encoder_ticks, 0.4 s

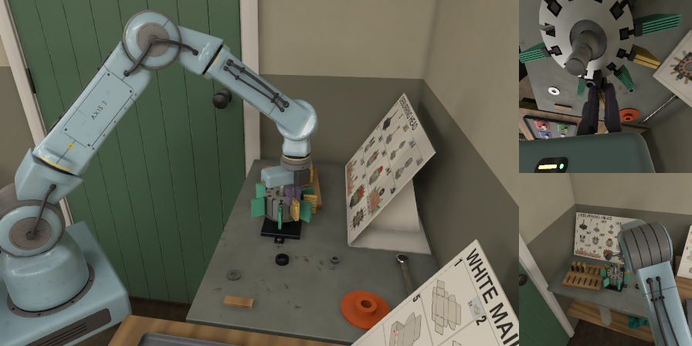R joints 4 39 -22 93 1 60 57, 582 -170 120, 0 0 -100, 96 -27 0, 9. Torso joints 480. Camera 63 -749 606, 52 71 -47, 81 -59 -1
2091,2492,1800,3103,2062,2736,2697,9,480

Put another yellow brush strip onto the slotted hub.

2095,2511,1806,3114,2082,2700,2701,0,480
